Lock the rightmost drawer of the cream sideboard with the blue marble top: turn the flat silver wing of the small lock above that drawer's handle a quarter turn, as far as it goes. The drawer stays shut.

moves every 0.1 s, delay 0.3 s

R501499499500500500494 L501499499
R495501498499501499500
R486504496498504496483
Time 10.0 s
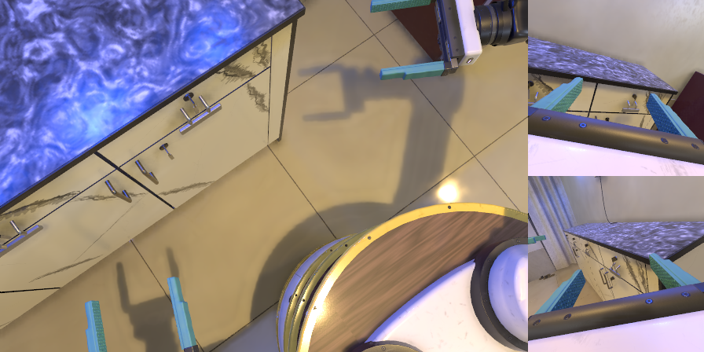C578 R547681347401512491491499600110e622590325 L454674246473510596596491528110e478580175

R476507494497507493500
R470510492495509491477
R467511491494510490500
R466512491495511490488
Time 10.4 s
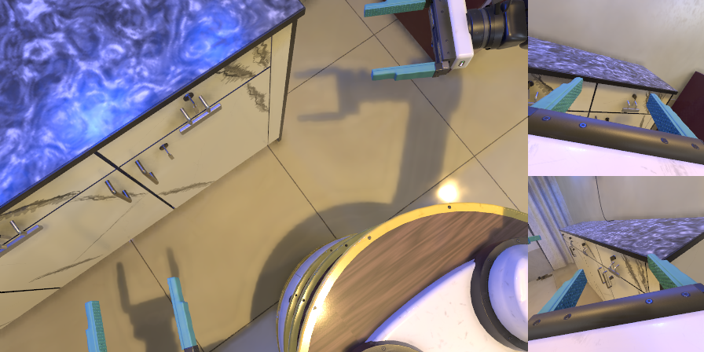C578 R542683346401516495495502600094e620589325 L454674246473510596596491528110e478580175

R465512490495512489500
R466511490495513489488
R466511489495513489500
R466512489495513489489
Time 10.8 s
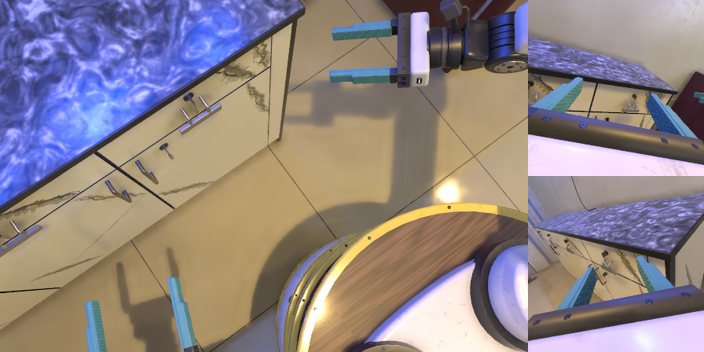C578 R527688343405530508512510599069e612584322 L454674246473510596596491528110e478580176

R467513490496513489500
R468513489497513489488
R474510490497511491500
R483506493498508494500
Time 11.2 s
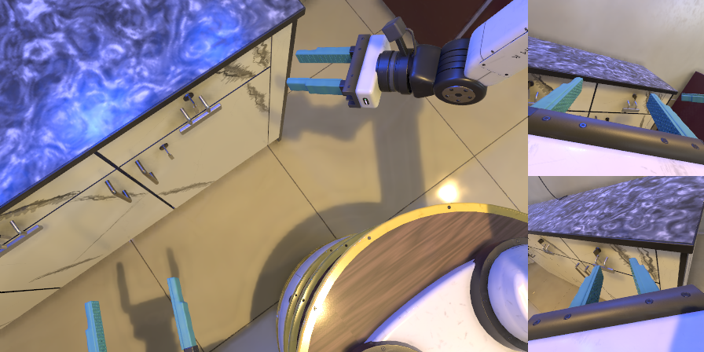C578 R512693338414546522532514594046e598578317 L454674246473510596596491528110e478580176

R489504497499506496500
R490504497499505497500e476497486
R490506495499505496500e464496476
R490505495499505496496e453494462
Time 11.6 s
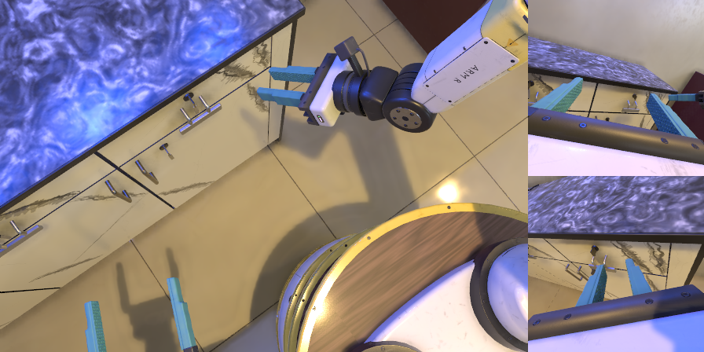C578 R500698334425557533547512587034e580576309 L454674246473510596596491528110e478580176

R490504496499505497500e447496452
R489503497500506497500e447500445
R488504496500506497500e450504444
R488503496500506497500e456508444
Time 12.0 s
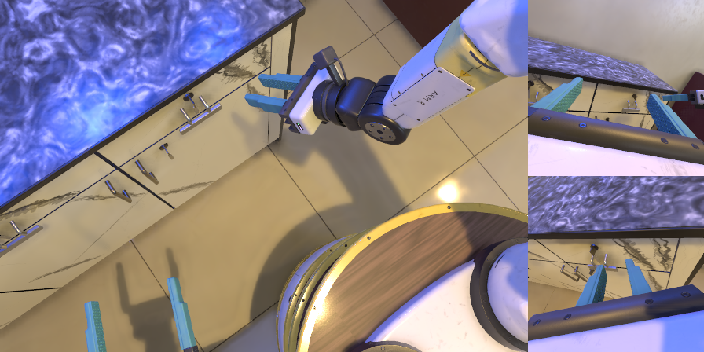C578 R496700332429561536553512584034e567574299 L454674246473510596596491528110e478580175

R488503496500506497500e463511448
R486505495499507496500e463516443
R479509494499510494500e459527430
R473512491500512493500e461534427
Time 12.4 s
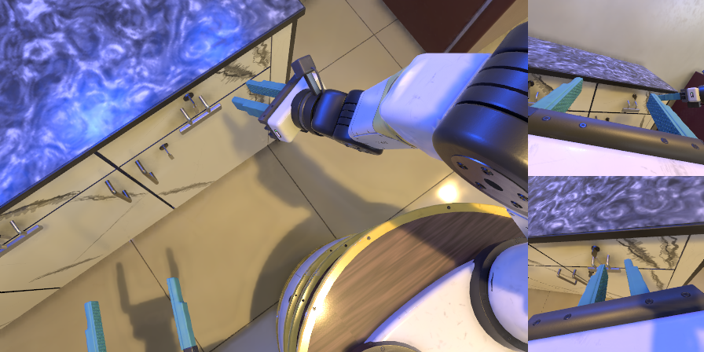C578 R490702331435565541560510580030e547575276 L454674246473510596596491528110e478580176

R472513490501513494500e469536435
R475513491501513495500e477534449
R480510493501511496500e485528464
R487507494502508497500
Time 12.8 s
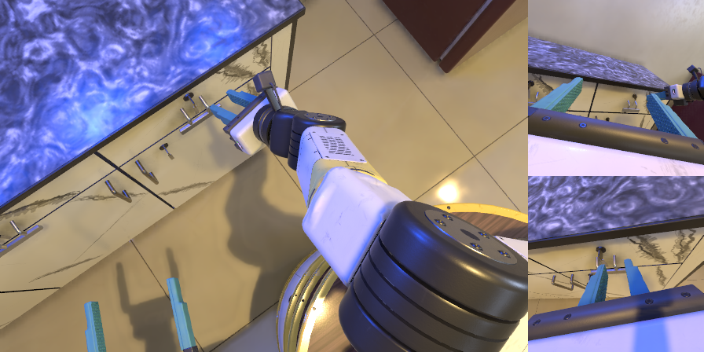C578 R480706328448570548572505570030e531585249 L454674246473510596596491528110e478580176

R494504496
hold
hold
hold
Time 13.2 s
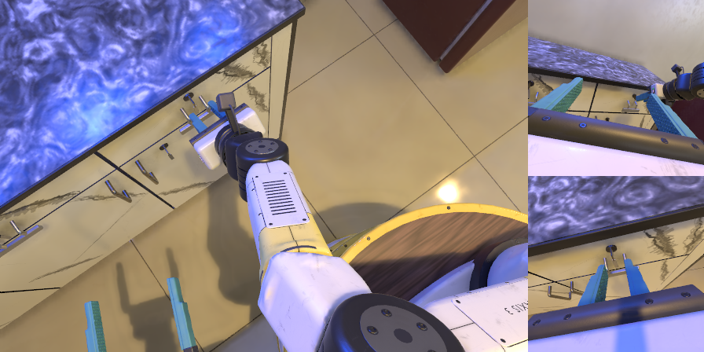C578 R472711325459572556581500559030e524596232 L454674246473510596596491528110e478580176

hold
hold
R503499500
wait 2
R501499500
hold
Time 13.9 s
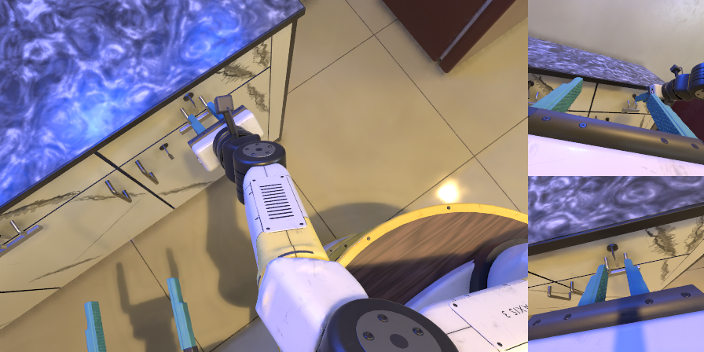C578 R472711325459572557581500559030e524597231 L454674246473510596596491528110e478580176

R500500501500500500494
R497505505
R493510510500500500488e490515506
R491513512e488520506
R491513512e488520506
R494510509e491516505
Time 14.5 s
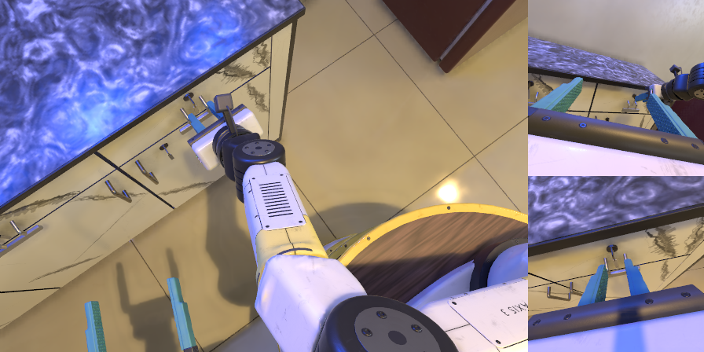C578 R471712326459572557581499559030e523598232 L454674246473510596596491528110e478580176

R496506506e494511504
R499502503e497506502
R500500501
hold
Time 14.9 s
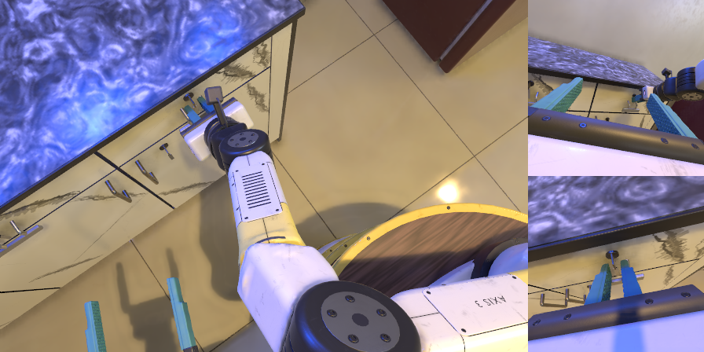C578 R467718331460572556581499559018e518607234 L454674246473510596596491528110e478580176

R501499500500500501482
hold
R501499500500500500500
hold
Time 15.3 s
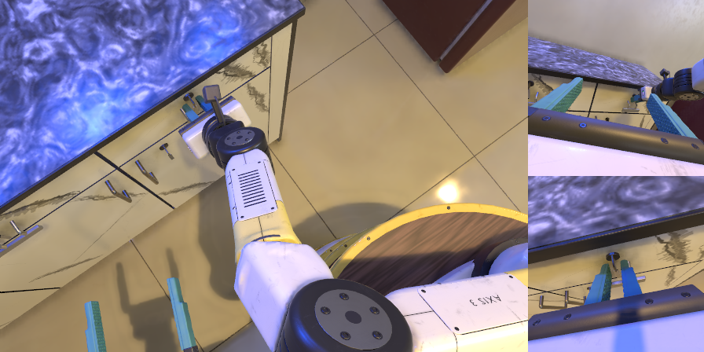C578 R466718332460572556581499559018e517607235 L454674246473510596596491528110e478580176

R501499500499500501500
R501499499497500504500e500499504
R500498499494500509500e499501506
R499498499490500513500e498503508
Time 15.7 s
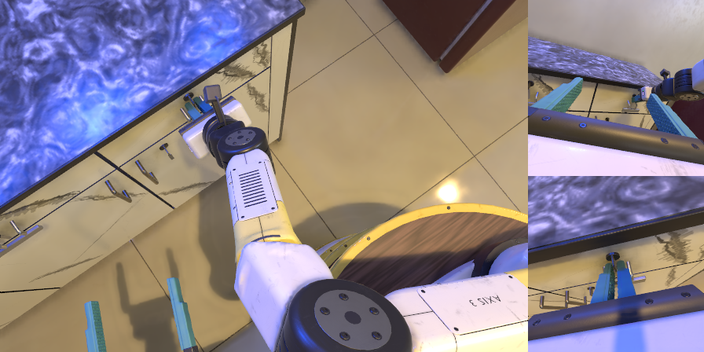C578 R466718332459572556581500559007e517608234 L454674246473510596596491528110e478580176

R499498498489500515500
R499498498489501515500
R499498498489501515500
R499498498489501516500
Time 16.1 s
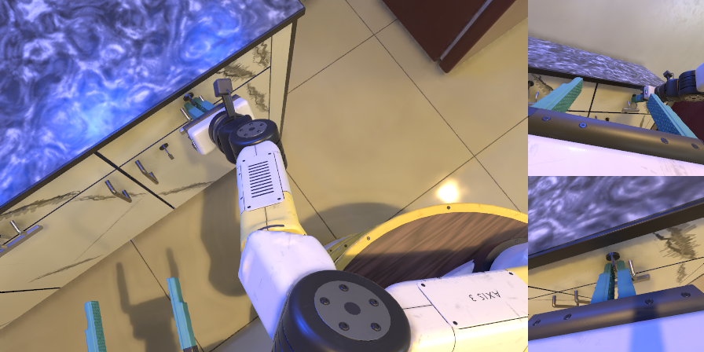C578 R466718331450571550580515558008e517608237 L454674246473510596596491528110e478580176

R499498498489500516500
R499497499489500515500e499504528
R500498499489500515500e500505530
R500497499489500515500e503502537
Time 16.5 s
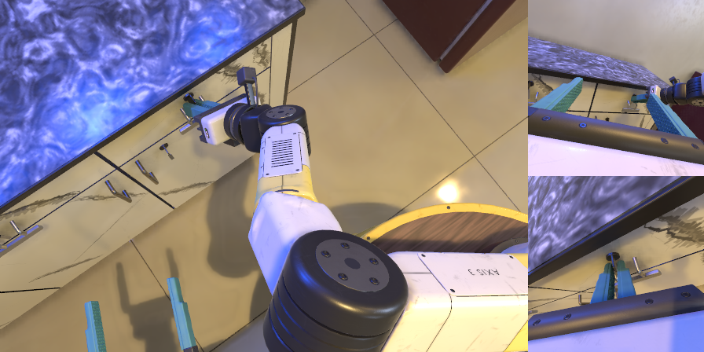C578 R465718331434565538573543553008e517607247 L454674246473510596596491528110e478580176

R500497499489500515500
R500497499489500515500
R500497499489500515500
R500497499489500515500
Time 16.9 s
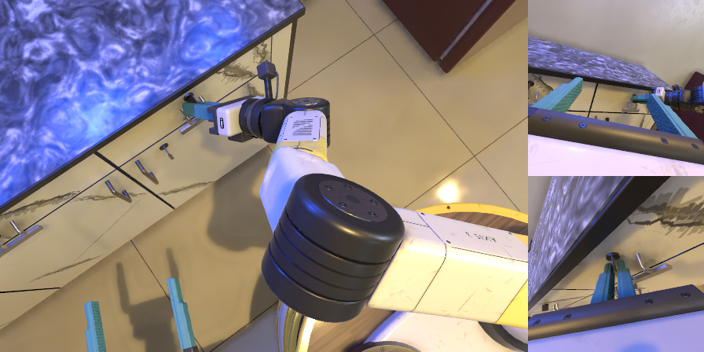C578 R464717330420553528560567544008e517608261 L454674246473510596596491528110e478580175

R500497499489500515500e502518528
R500497499489500516500e501520526
R500497499489500516500
R500497499489500515500e510516537
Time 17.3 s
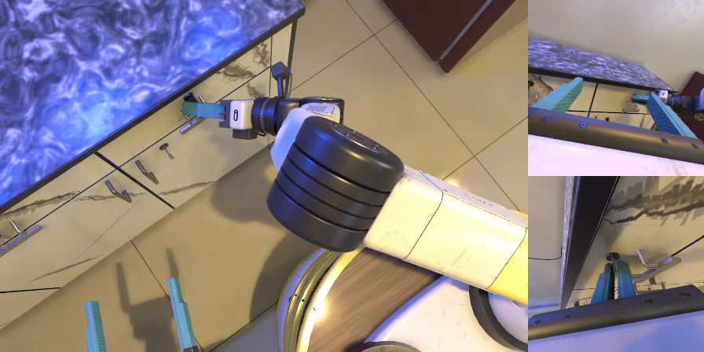C578 R464716329410538521543585531008e518612275 L454674246473510596596491528110e478580175

R501497499489500515500e518514545
R501497499488499515500e522516547
R501497499489499514500e523518545
R501498499491500512500e521518537
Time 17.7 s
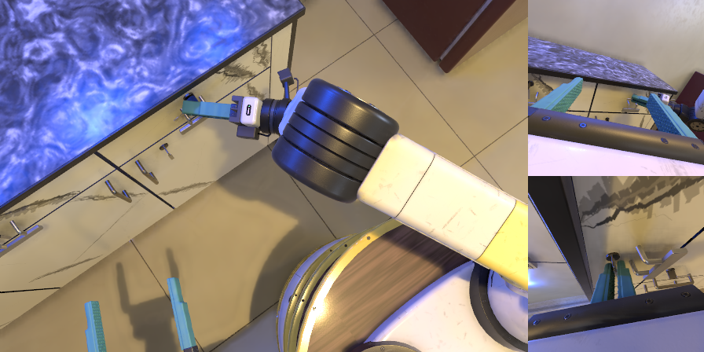C578 R463715329403518516521597515008e521620288 L454674246473510596596491528110e478580176

R501498500493500510500e517516528
Re510510515
R501498500498500503500
hold
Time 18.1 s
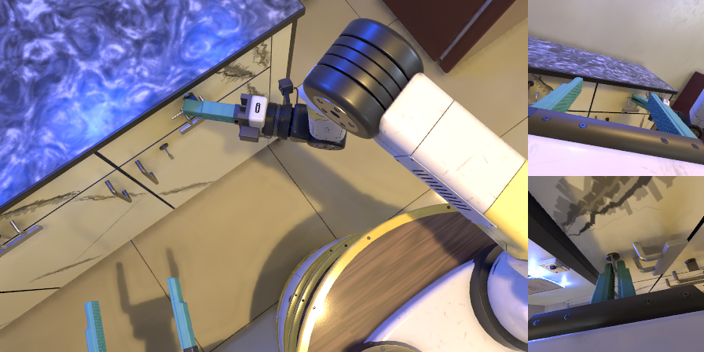C578 R463714329401499515499600500008e530627307 L454674246473510596596491528110e478580175

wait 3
R500498499
R500497499
hold
hold
R500497500499499502516
hold
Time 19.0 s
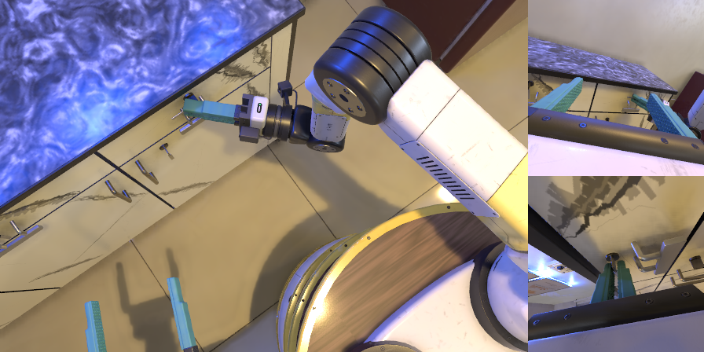C578 R463714329401496515496600497008e532629311 L454674246473510596596491528110e478580175

R500497500498500502500
hold
R506501499
R512501498e510502512
R521501497e520501522
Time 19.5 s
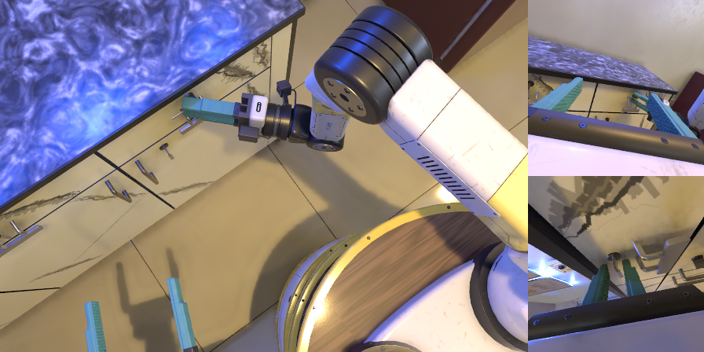C578 R463713329401496515495600497024e533628311 L454674246473510596596491528110e478580175

R532500495e527502527
R539501494500500500521e533504531
R543501494e541506535
R541501494501499501536e538507530
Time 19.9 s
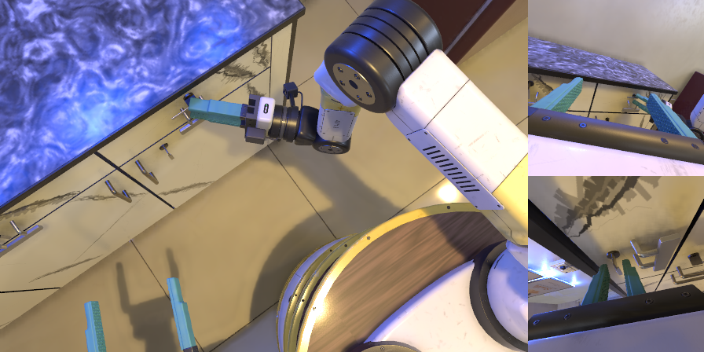C578 R467714329401495515495600496024e537629316 L454674246473510596596491528110e478580175

R533501495e528507520
R521501496500499500500e518504512
R510499498
hold
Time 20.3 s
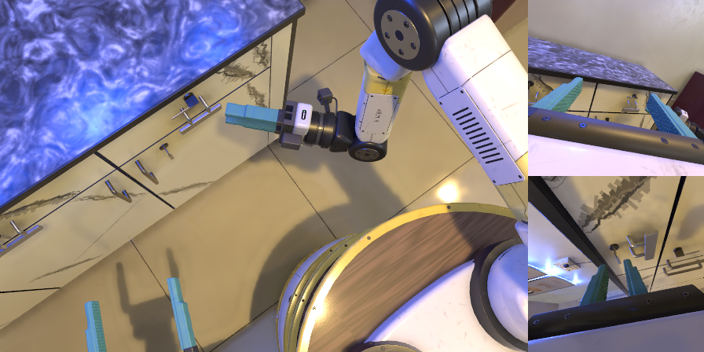C578 R486714326401495515494600496049e555632331 L454674246473510596596491528110e478580175

hold
hold
hold
hold
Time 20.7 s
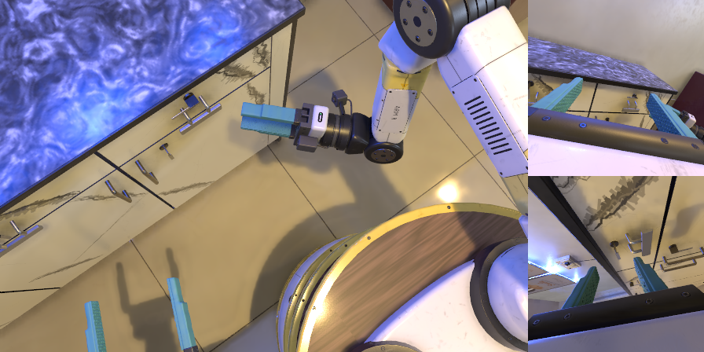C578 R490714325401495515495600496060e558632332 L454674246473510596596491528110e478580175

hold
hold
R501501499
hold
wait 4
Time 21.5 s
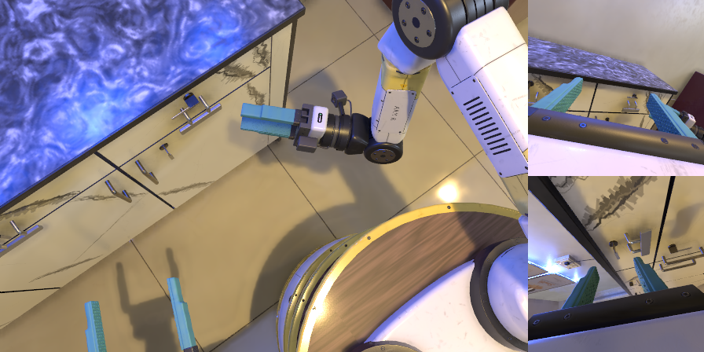C578 R490715325401495515495600496060e557632332 L454674246473510596596491528110e478580175

hold
hold
hold
hold
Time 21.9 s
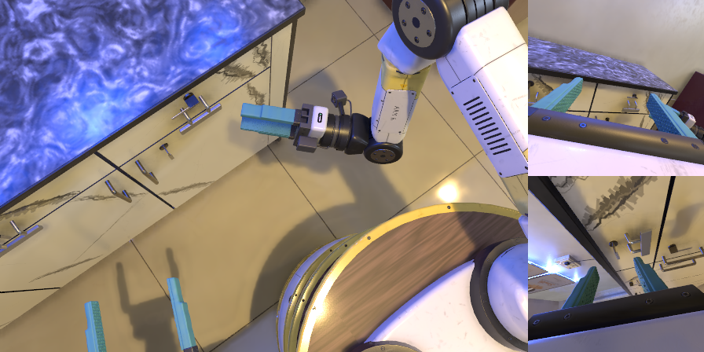C578 R490715325401495515495600496060e557632332 L454674246473510596596491528110e478580175

hold
hold
hold
